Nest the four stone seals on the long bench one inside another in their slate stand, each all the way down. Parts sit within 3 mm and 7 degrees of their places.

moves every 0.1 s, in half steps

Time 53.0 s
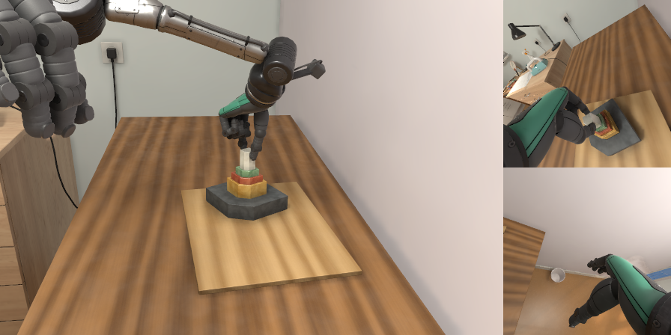C523 R461518317499600500595501470096t515488623i521606624m504606625r487607622l472604602e393498256 L501579458501600501558500418007t515469624i515439625m507455563r490457556l478458551e433511428

L500516500i507534482
L500518500m500500499
L500520500
L500522500
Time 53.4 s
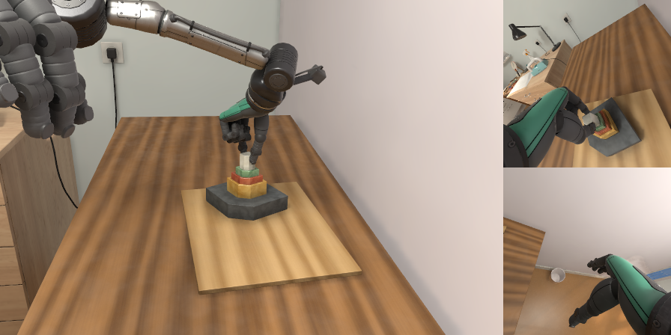C523 R461518317499600500595501470096t515488623i521606624m504606625r487607622l472604602e393498256 L501581458500600501558501418007t515469624i515439625m507455563r490457556l478458551e433512427

L500520500
L500520500
L500520500
L500522500
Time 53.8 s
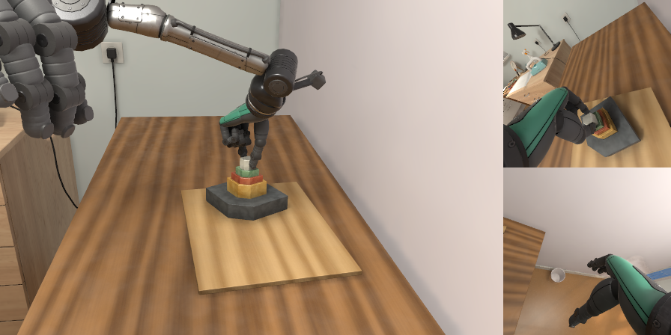C523 R461518317499600500595501470096t515488623i521606624m504606625r487607622l472604602e393498256 L501583458500600501558501418007t515469624i515439625m507455562r490457556l478458551e434513427

L500522500
L500520500
L500522500
L500528500
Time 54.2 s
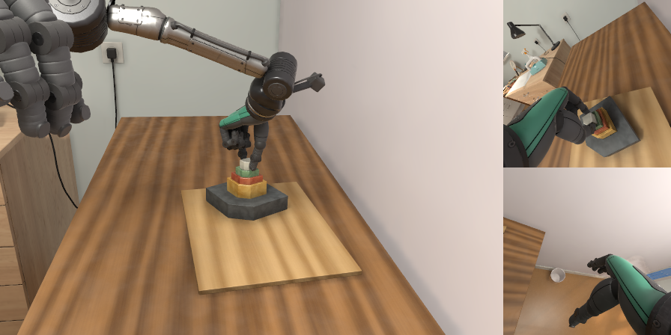C523 R460518317499600500595501470096t515488623i521606624m504606625r487607622l472604602e393498256 L501585458500600502558501419007t515469624i515439625m507455562r490457556l478458551e434514427

L500532500
L503504503
L501504503497500501500
hold
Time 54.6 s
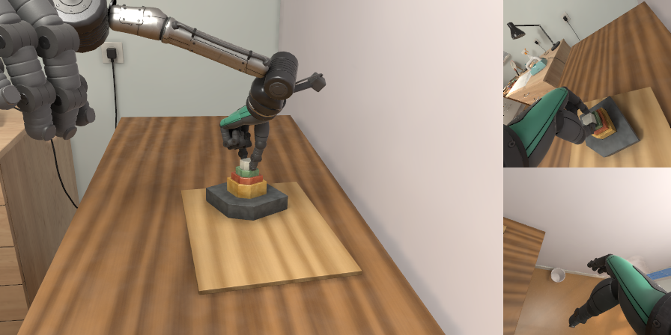C523 R461518317499600500595501470096t515488623i521606624m504606625r487607622l472604602e393498256 L501585458500600502558501419007t514469624i515439625m507455562r490457556l478458551e434514427

L500504500
hold
hold
L498504499t503476491i504524490
